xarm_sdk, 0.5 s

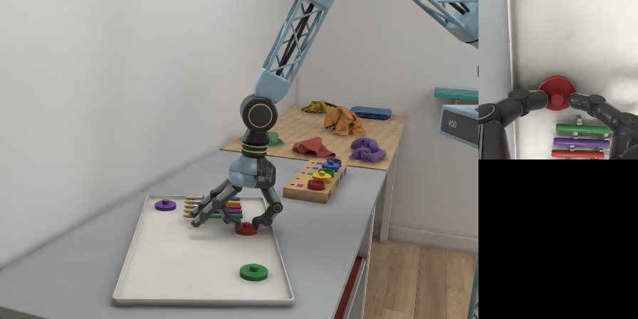R 709 -23 22, 6 0 -100, 100 -4 6, 26, tips 0 -26 158, 30 124 157, 0 24 160, -30 125 157. Base. Camera 962 1181 510, -18 -95 -25, -98 18 4
arm.set_servo_cartesian([709.4, -23.4, 21.7, 176.6, 0.0, 87.7])
arm.set_gripper_position(147)
arm.move_thumb(0.0, -25.9, 158.2)
arm.move_index(30.3, 124.4, 156.9)
arm.move_middle(0.0, 23.7, 159.9)
arm.move_ring(-30.3, 124.9, 156.7)
base.move(0.0, 0.0, 0.0)

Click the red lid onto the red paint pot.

arm.set_servo_cartesian([708.9, -24.3, 16.8, 176.7, 0.0, 87.7])
arm.set_gripper_position(0)
arm.move_thumb(0.0, -18.4, 155.2)
arm.move_index(30.3, 117.3, 163.0)
arm.move_middle(0.0, 12.4, 156.2)
arm.move_ring(-30.3, 117.8, 162.8)
base.move(0.0, -0.1, 0.0)
